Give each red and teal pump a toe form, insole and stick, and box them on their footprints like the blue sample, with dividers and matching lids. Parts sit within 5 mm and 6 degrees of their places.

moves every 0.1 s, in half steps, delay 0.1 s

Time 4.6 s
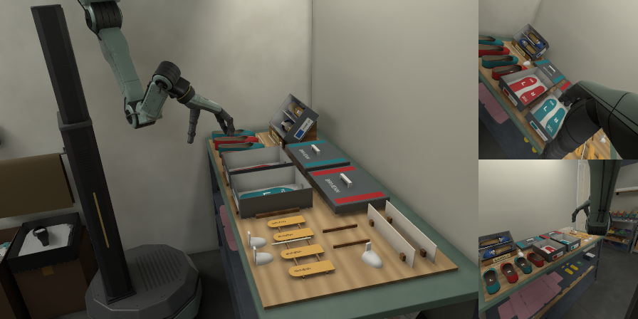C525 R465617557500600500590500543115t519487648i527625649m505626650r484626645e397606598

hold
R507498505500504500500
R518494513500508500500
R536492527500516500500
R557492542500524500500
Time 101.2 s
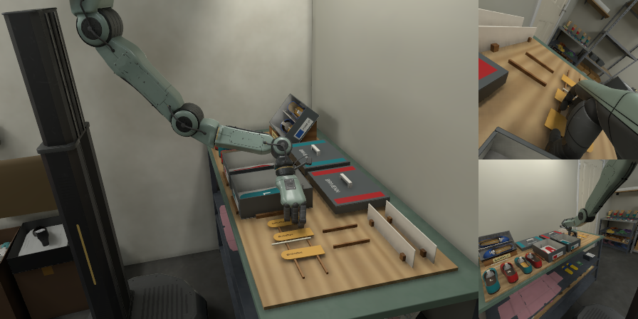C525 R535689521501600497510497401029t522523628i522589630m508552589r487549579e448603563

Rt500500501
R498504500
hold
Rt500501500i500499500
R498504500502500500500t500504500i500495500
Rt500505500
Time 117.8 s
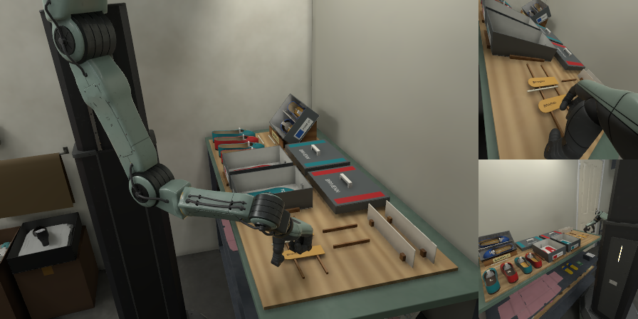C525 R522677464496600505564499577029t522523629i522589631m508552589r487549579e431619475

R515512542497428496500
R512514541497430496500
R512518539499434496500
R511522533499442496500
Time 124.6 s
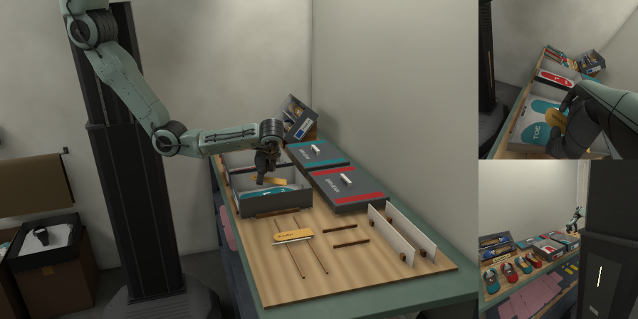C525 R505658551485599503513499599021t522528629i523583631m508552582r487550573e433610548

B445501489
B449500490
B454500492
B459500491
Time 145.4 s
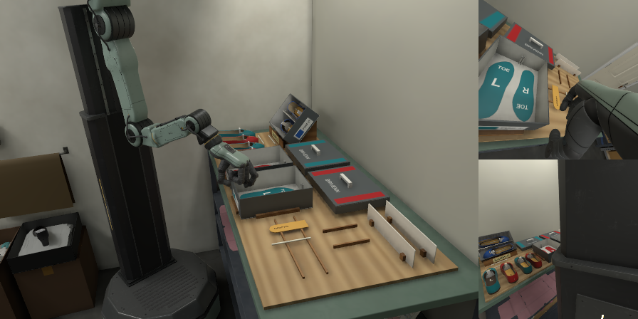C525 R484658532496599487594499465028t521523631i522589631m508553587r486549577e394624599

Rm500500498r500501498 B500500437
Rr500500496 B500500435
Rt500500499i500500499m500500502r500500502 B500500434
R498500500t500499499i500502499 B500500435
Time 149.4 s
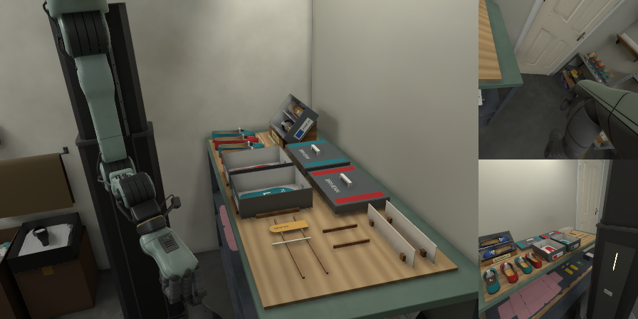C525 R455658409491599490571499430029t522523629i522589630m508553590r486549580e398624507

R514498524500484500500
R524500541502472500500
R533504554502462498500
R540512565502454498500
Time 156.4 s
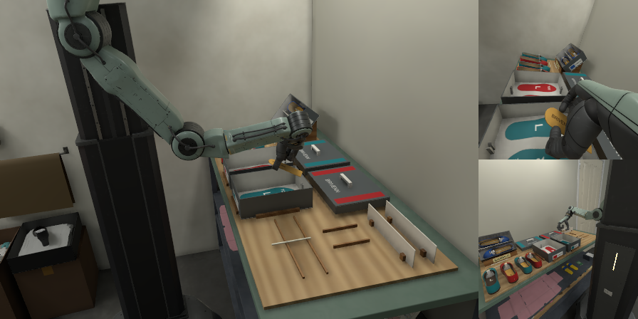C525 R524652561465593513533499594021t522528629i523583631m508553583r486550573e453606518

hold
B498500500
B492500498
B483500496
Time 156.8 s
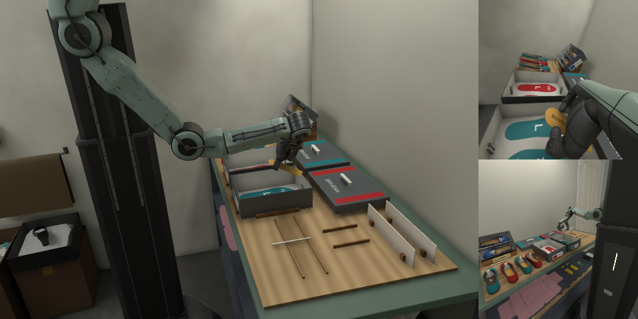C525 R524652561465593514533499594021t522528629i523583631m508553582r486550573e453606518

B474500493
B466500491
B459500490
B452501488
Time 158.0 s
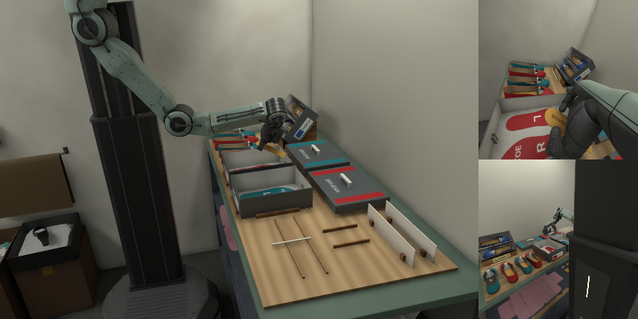C525 R513652611467593517543499590021t522528629i523583631m508553582r486550573e438606576

B453500490
B459500491
B466500491
B475500493
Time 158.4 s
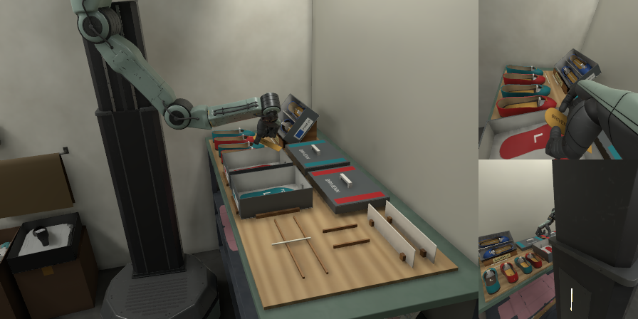C525 R511652626467593518546499589021t522528629i523583631m508553582r486550573e435606593

B483500496
B492500498
B498500502
B501500509
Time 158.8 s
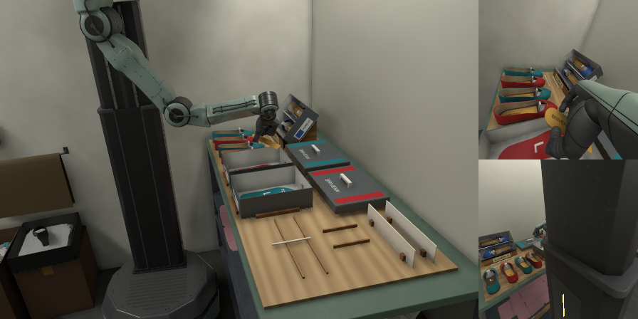C525 R511652630467593518546499589021t522528629i523583631m508553582r486550573e434606597

B500500518
B500500528
R499500506 B500500536
B500500543
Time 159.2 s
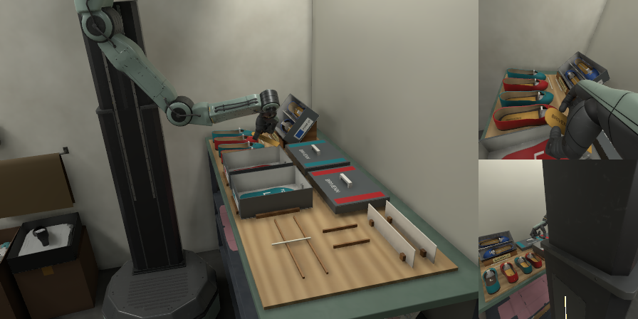C525 R510652640466593516539499592021t522528629i523583631m508553582r486550573e436606602

B500500548
B500500554
R500498500 B500500559
B500500562
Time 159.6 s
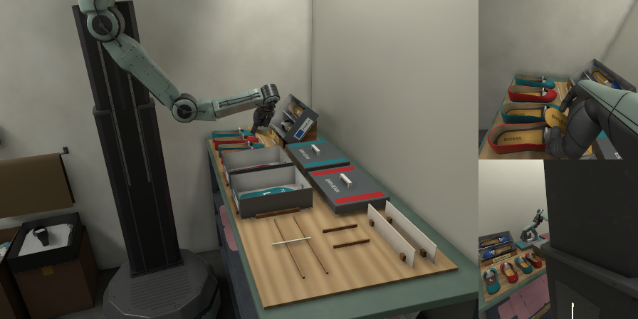C525 R506652659464593511526499597021t522528629i523583631m508553582r486550573e438606609

B500500564
B500500566
R500500500 B500500566
B500500564
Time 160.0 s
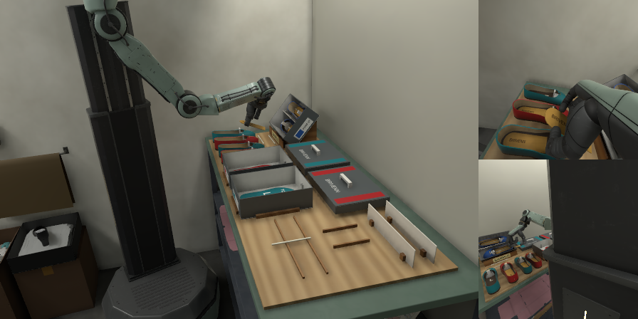C525 R496652684462593503506499600021t522528629i523583631m508553582r486550573e439606622

B500500561
B500500558
B500500553
B500500548
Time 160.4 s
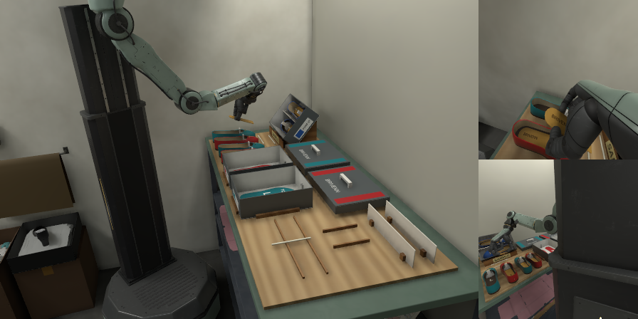C525 R483652706463593496488499599021t522528629i523583631m508553582r486550573e438606635

B500500541
B500500534
R500500498 B500500526
B500500517
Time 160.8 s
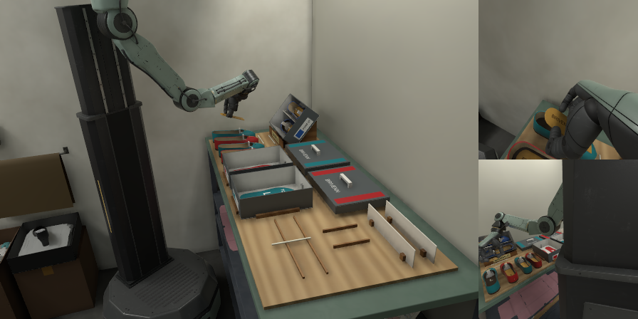C525 R471652719463593492475499597021t522528629i523583631m508553582r486550573e436606644

R502498498 B500500508
R502498498
hold
hold
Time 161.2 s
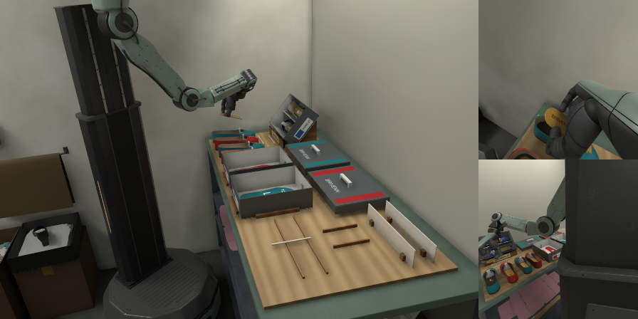C525 R470652720463593491474499597021t522528629i523583631m508553582r486550573e435606645

hold
R490494512499504504500
R477488524499510506500
R474486530497512509500
R476490528497510509500
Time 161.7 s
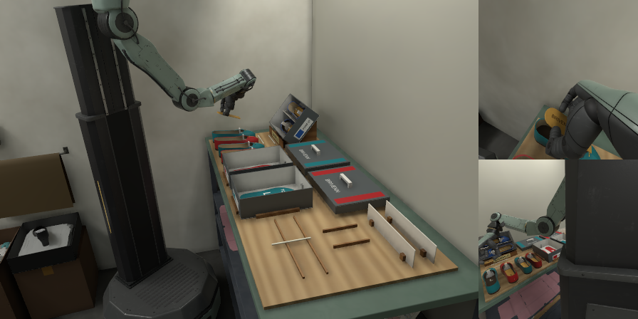C525 R468651723461592492477499597021t522528629i523583631m508553582r486550573e434606645

R484494517
hold
hold
hold
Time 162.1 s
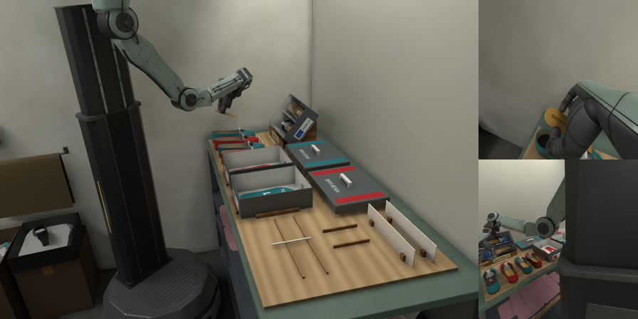C525 R464649727457590493482499598021t522528629i523583631m508553582r486550573e433606646

R500504500
R500518500e500518498
R500534500e500536498
R500546500e498546498
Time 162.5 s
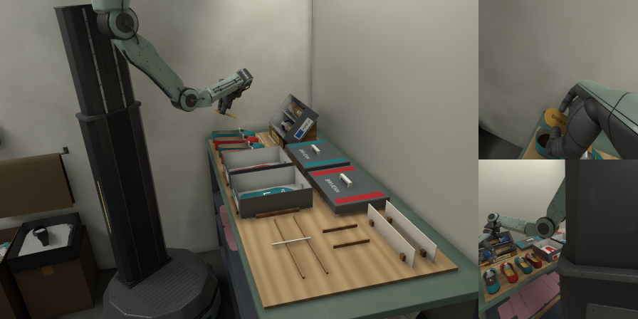C525 R464652727457590493482499598021t522528629i523583631m508553582r486550573e433610646

R500550500e500544498
R500550500e500542498
R500540500e500542498
R500524500e500540500
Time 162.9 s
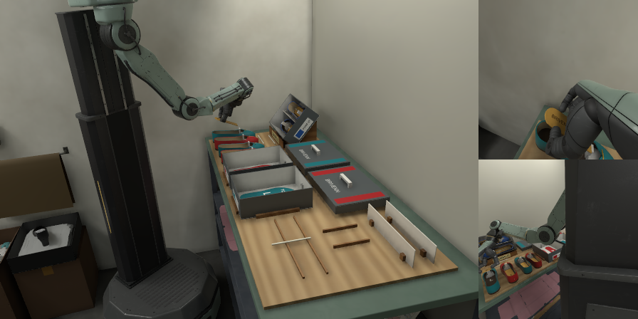C525 R464662727457590493482499598021t522528629i523583631m508553582r486550573e433617646

hold
R500500500
hold
hold
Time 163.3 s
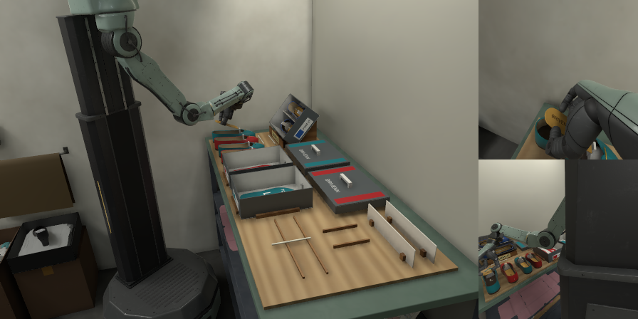C525 R464665727457590493482499598021t522528629i523583631m508553582r486550573e433622646

hold
R500510500501504504500
R500520500501506506500
R500532498
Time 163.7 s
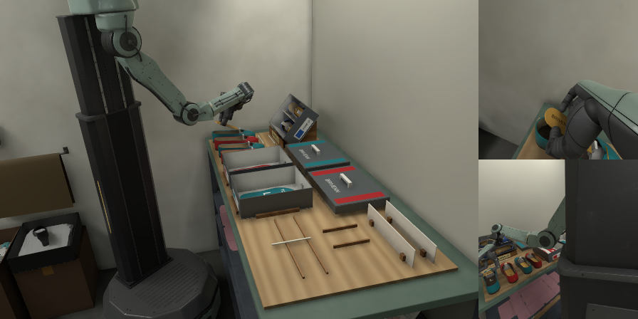C525 R464667727455589494484498599021t522528629i523583631m508553582r486550573e433622646

R500540498500500502500
R500540500
R502534500
R502524500
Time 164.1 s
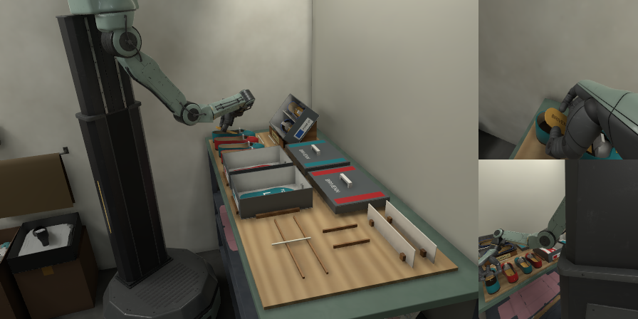C525 R464675727454588494484498599021t522528629i523583631m508553582r486550573e434622646

R500516500
hold
R498502500
hold
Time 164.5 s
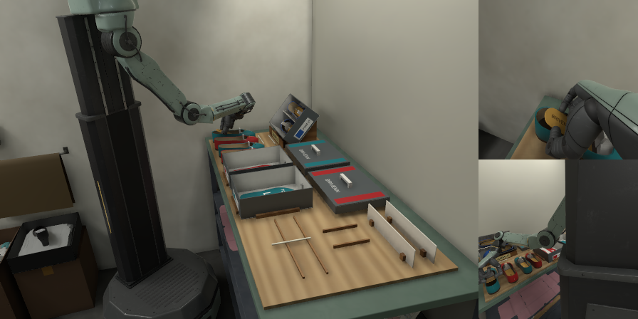C525 R464678727454589494484498599021t522528629i523583631m508553582r486550573e434622646

hold
Ri500498499
Ri500499500
Rt500499500i500501500
hold
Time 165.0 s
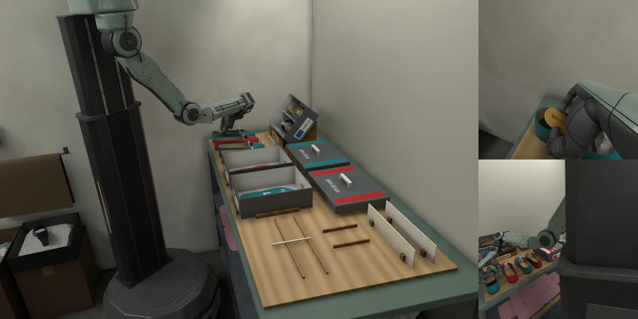C525 R464678727454589494484498599021t522528629i522584631m508553582r486550573e434622646

Rt500498500i500501500
Rt500498500i500502500
Rt500497500i500503500
Rt500497500
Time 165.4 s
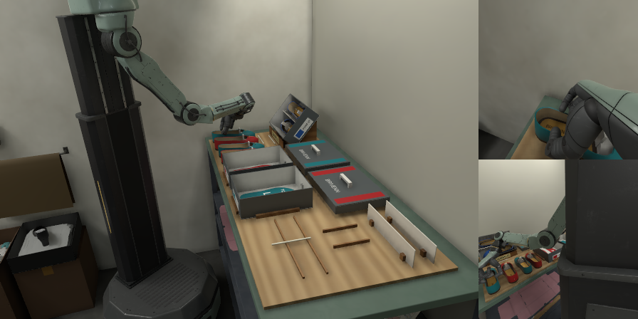C525 R464678727454589494484498599024t522526629i522585631m508553582r486550573e434622646

R500498500t500497500
R500490500
R500482500t500501500m500500502r500499502
Rm500500504r500499504
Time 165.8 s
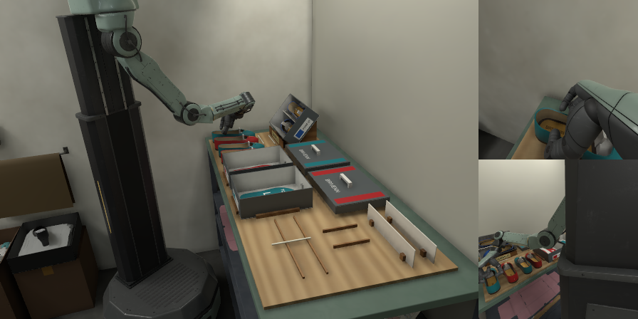C525 R464676727454589494484498599028t522523629i522587631m508553583r486550573e434622646

R500496500t500502500m500500505r500499505
Rm500500504r500500504
Rm500500503
R502498498500502500500t500502500i500498500r500500502
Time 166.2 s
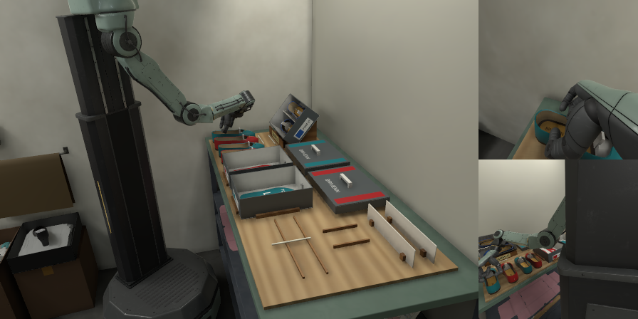C525 R464675727454589494484498599026t522525629i522587631m508552589r487549579e434622646

R504492485500506500500t500505500i500494500
R506486471500510498500t500508500i501491500
R510482448500518498500t500510500i501490500
R517480429499528496500t500509500i501494500
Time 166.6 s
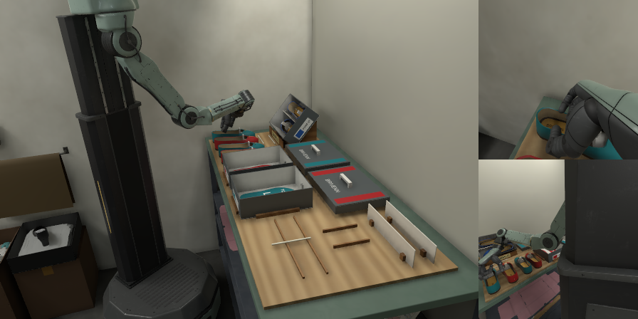C525 R465673723455589497490498599016t522531629i523580631m508552589r487548580e432625643

R521482410499534496500t500504500i500498500
R524486395499538496500t500495499i500497499m500500499r500500498
R525490389499540494500t500494500i500499500m500500501r500500499
R525490389497542494500t500499500i500498500m500500501r500500501
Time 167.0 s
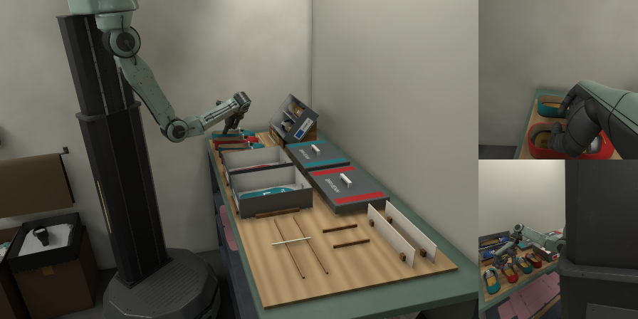C525 R471669699460591511521498598012t522533628i524575631m508552589r487548579e417635624

R525490389497542494500t500503500r500500501
R525492389497542494500t500505500
R526492391495542497500t500501500
R526490391493540497500t500501499i500498499m500500498r500500498
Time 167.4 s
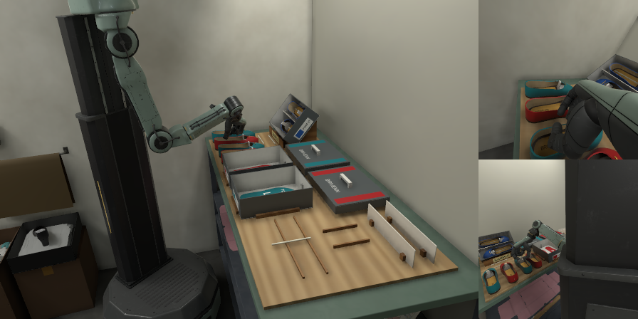C525 R476667679468592520548497588008t522537629i524574631m508552590r487548580e407639615

R526490391493540495500t500501500i500500499m500501500r500500499
R526492391493542495500t500501500i500499500m500501500
R526492391493542495500t500501500i500498500m500500498r500500499
R528492393493542497500m500500496r500500497
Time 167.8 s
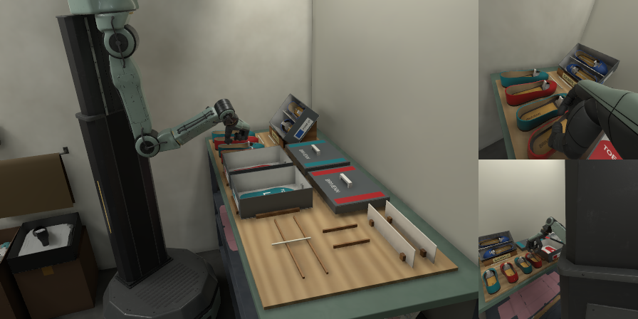C525 R482665655478594526573498568007t522537629i524573630m508553589r487548579e396640610

R528494393493542497500t500502500i500501500m500500501r500500501
R528496391491542497500
R526498393491542497500
R528498393491542497500m500500501
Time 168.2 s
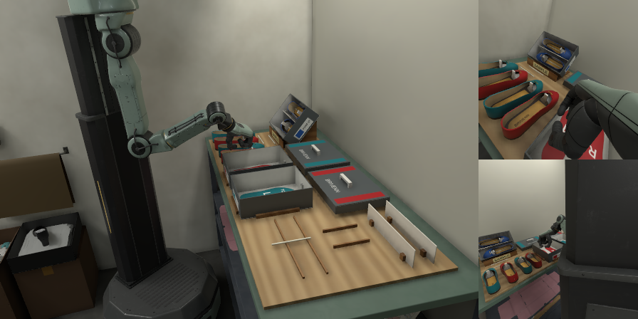C525 R489663629490596527592498538005t522539628i524573631m508553589r487548579e389641609

R526500391492542499500
R528502391492542499500
R528502393492542499500
R528502393492542499500
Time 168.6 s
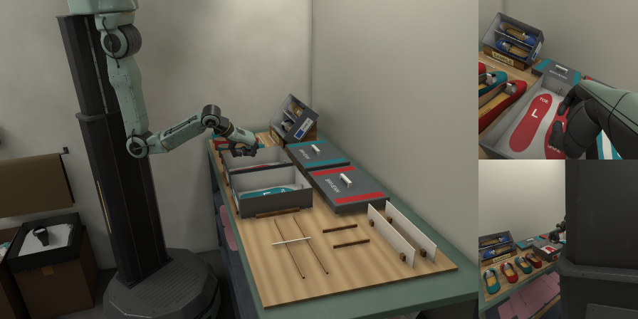C525 R495663605499597525600499508005t522539628i524574631m508553589r487548579e390641608

R528500393490544500500
R530500392490544502500
R530500392492542501500
R530500392492542501500
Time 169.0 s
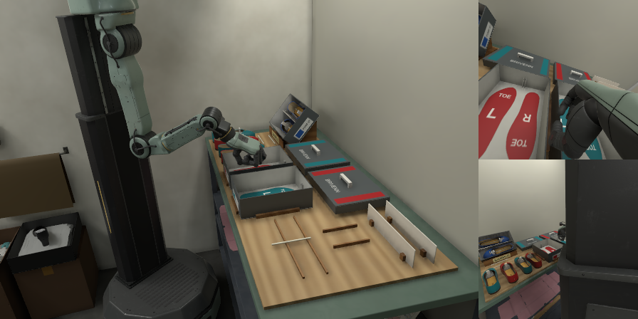C525 R501663581505598519597499476005t522539628i524574631m508553589r487548579e395640606

R530500392492544503500
R530500392490544503500
R530502392490542503500
R530502392492542503500
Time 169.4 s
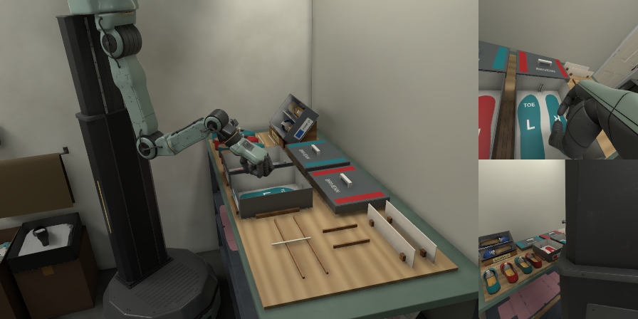C525 R507663561508599513586500450005t522539628i524574631m508553589r487548579e402640602

R530500390493544505500
R530502392493544505500
R530506392493542505500
R530510392495542505500
